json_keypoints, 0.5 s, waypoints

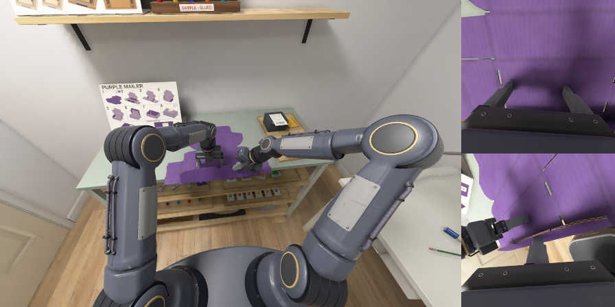R 479 -87 902, 26 55 -79, -33 -72 -61, 0. L 548 28 855, 0 0 -100, -9 -100 0, 100. Base. Camera 50 -10 1471, 67 -8 -73, -12 -99 0
{"right": {"points": [448.1, -153.7, 997.3, 482.8, -80.1, 908.6, 476.1, -94.4, 896.3]}, "left": {"points": [548.1, 28.1, 974.8, 542.4, -31.6, 854.8, 553.7, 87.9, 854.8]}, "base": [0.0, 0.0, 0.000]}

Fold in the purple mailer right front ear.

{"right": {"points": [374.2, -226.3, 966.2, 417.5, -143.9, 889.7, 415.7, -158.4, 875.8]}, "left": {"points": [547.3, 28.9, 962.4, 540.9, -30.9, 842.4, 553.1, 88.8, 842.4]}, "base": [-0.1, 0.0, 0.000]}
